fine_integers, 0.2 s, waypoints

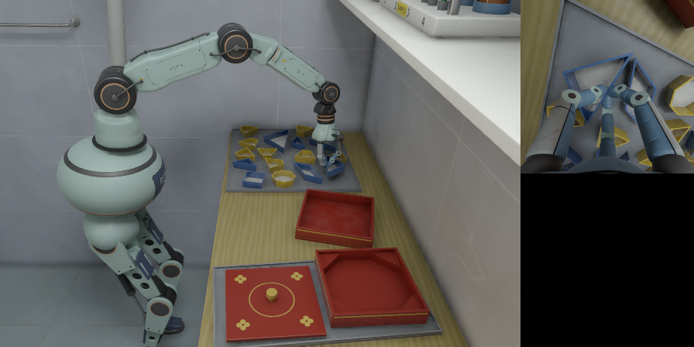R 649 80 59, 7 -15 -99, -99 11 -9, 0, tips 0 -9 146, 5 4 146, -6 4 145. Base. Camera 392 -1236 773, 2 87 -50, 100 -1 1
64907,8047,5866,20500,-23034,2460,0,0,-858,14625,463,428,14608,-570,444,14516,0,0,0

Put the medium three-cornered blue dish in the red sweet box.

63668,2172,8304,14292,-26942,2217,2424,0,1458,13173,-2032,-1197,12311,1976,-1120,12375,-71,-17,-2
